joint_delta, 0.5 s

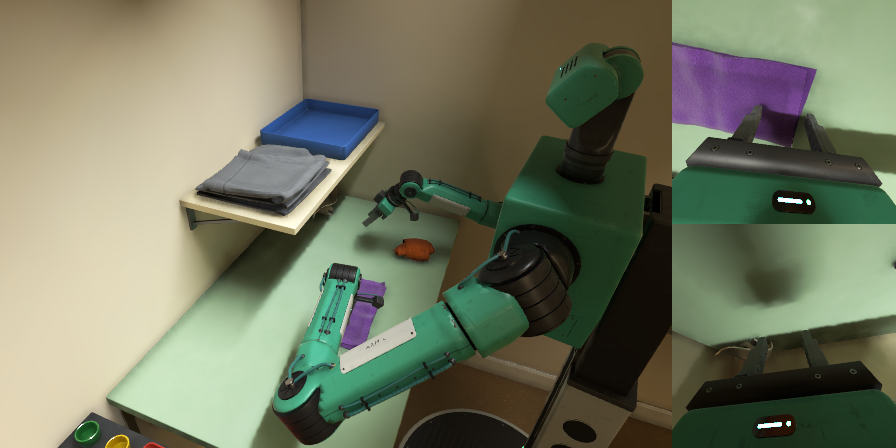R joints 13 35 -16 109 30 -72 16, 621 -311 113, 61 11 -79, -17 99 1, 50. L joints 49 38 -80 110 54 -81 83, 472 118 34, 5 -8 -100, -20 98 -9, 64. Torso joints 729. Base. Camera 63 836 953, 43 -71 -56, -85 -53 2

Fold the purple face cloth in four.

R501500500499500500500500 L490491498463515519467500 B500500500
